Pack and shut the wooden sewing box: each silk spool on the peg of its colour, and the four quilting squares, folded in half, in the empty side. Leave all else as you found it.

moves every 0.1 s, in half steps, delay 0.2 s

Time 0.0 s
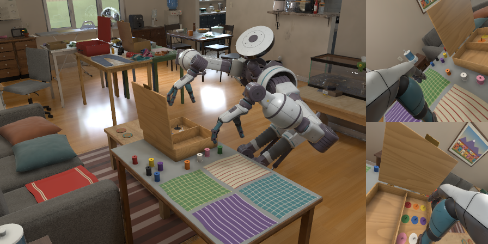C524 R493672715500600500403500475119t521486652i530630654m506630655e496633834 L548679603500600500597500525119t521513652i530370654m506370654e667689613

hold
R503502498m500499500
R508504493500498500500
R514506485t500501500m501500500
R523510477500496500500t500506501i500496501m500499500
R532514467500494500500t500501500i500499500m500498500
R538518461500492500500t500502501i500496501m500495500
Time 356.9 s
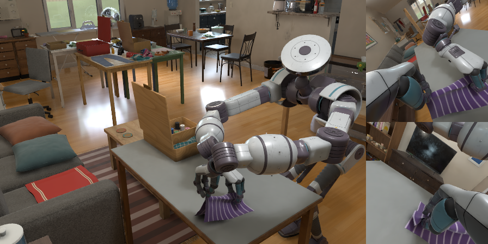C524 R551724544512598484558480421003t521543653i530566655m505567655e542679682 L519701519500600500559500419000t521445650i530433653m506433653e636653527

Rt500505500m500495500
Rt500506500e498494501
Rt500503499m500498499
Rt501512497i499492497m501495498
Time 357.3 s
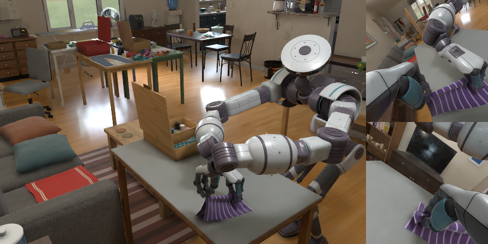C524 R551724544512598484558480421000t521545654i530563655m505563655e542679682 L519701519500600500559500419000t521445650i530433653m506433653e636653527

Rt502519494i499487495m501493497
Rt502523492i499485494m501492496
hold
hold
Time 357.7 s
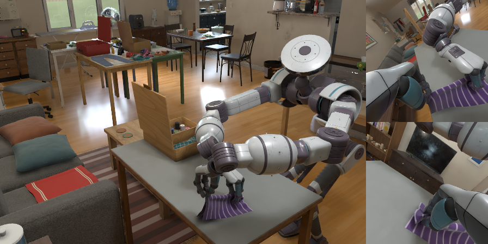C524 R551724544512598484558480421000t522546654i530563655m506560654e542679682 L519701519500600500559500419000t521445650i530433653m506433653e636653527

hold
hold
hold
hold
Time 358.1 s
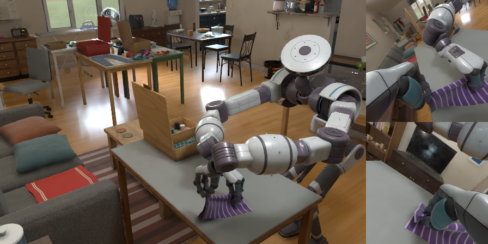C524 R551724544512598484558480421000t522546654i530563655m506559654e542679682 L519701519500600500559500419000t521445650i530433653m506433653e636653527

hold
R500498500
R500496500
R502492499503500501500
R503488498504500502500
R504484495505500504500
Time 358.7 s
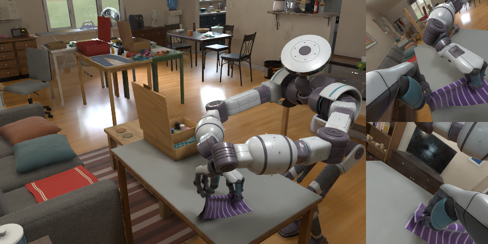C524 R551724544512598484558480421000t522546654i530563655m506559654e542678681 L519701519500600500559500419000t521445650i530433653m506433653e636653527

R504482495505500504500 Lt502491497
R502480496508500505500
R501478497508500505500
R502474496508502505500
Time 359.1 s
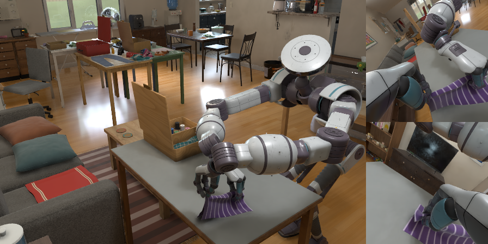C524 R552721543510599487559483421000t522547654i530563655m506559654e542675680 L519701519500600500559500419000t521446650i530433653m506433653e636653527

R503472498508502505500e501464490
R502468499508500505500e502460487
R503470501508498505500
R502472499508500505500
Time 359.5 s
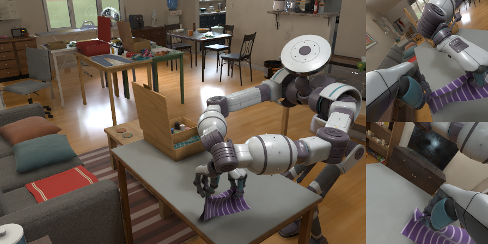C524 R552715543506600492558490419000t522547654i530563655m506559654e543667677 L519701519500600500559500419000t521445650i530433653m506433653e636653527

R502472499507500508500
R502472499506500506500
R504476500505500504500
R503484501505500501500
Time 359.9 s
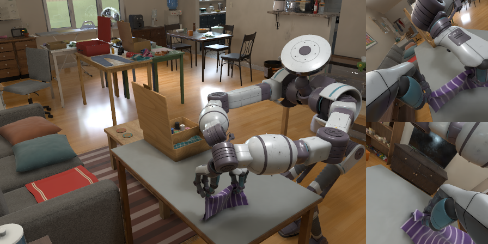C524 R552710543502600497559496419000t522547654i530563655m506559654e543662675 L519701519500600500559500419000t521445650i530433653m506433653e636653527

R500490500504500502500
hold
R500498500
hold
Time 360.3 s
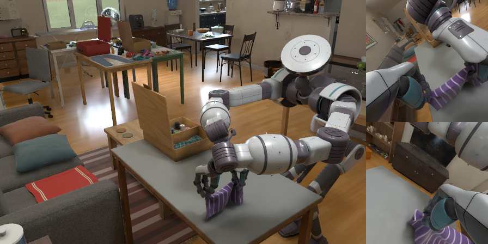C524 R553706543500600500559500419000t522547654i530563655m506559654e544659673 L519701519500600500559500419000t521445650i530433653m506433653e636653527

hold
hold
hold
R500500500501500497500
R500500500502500496500
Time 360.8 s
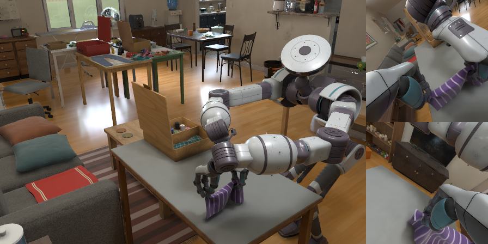C524 R553706543500600500559500419000t522547654i530563655m506559654e544658673 L519701519500600500559500419000t521445650i530433653m506433653e636653527

R500500500504500495500
R500498500507500491500
R500498500509500488500
R500498500511500487500
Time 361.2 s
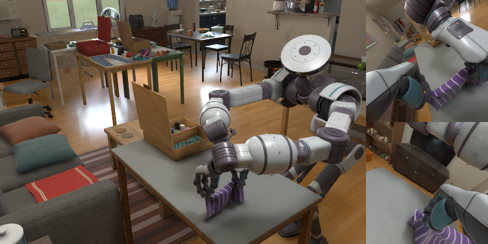C524 R553706543503600502559500419000t522547654i530563655m506559654e545659672 L519701519500600500559500419000t521445650i530433653m506433653e636653527

R499498498509500488500e514496476
R500496500509500488500
R500496500511500487500
R502498499511500487500
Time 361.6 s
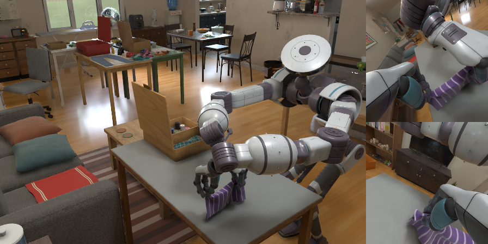C524 R553706543512599509559500419000t522547654i530563655m506559654e547660668 L519701519500600500559500419000t521445650i530433653m506433653e636653527

R500498500509500488500
R500498500508500490500
R500500500505500492500
R500500500504500495500
